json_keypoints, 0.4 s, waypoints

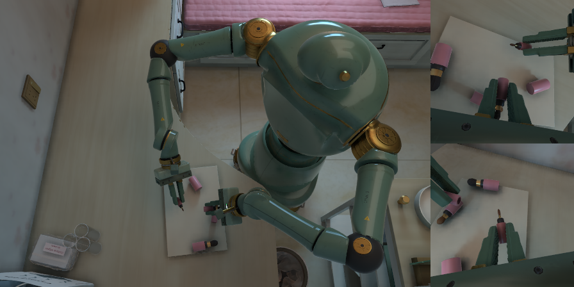R 613 -49 831, 37 71 -60, 93 -25 28, 13. L 554 43 842, 45 -48 -75, -55 -81 19, 17. Base. Camera 704 218 1938, -26 -29 -92, -76 64 2
{"right": {"points": [568.9, -133.9, 903.1, 597.8, -44.4, 826.8, 628.6, -52.7, 835.9]}, "left": {"points": [500.7, 100.7, 932.7, 544.4, 27.9, 846.0, 564.5, 57.6, 838.9]}, "base": [0.0, 0.0, 0.000]}

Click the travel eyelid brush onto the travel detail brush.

{"right": {"points": [590.0, -132.2, 902.1, 606.8, -37.3, 829.9, 625.3, -37.0, 837.4]}, "left": {"points": [500.7, 100.7, 932.7, 548.9, 34.6, 844.3, 559.9, 50.8, 840.4]}, "base": [0.0, -0.1, 0.000]}
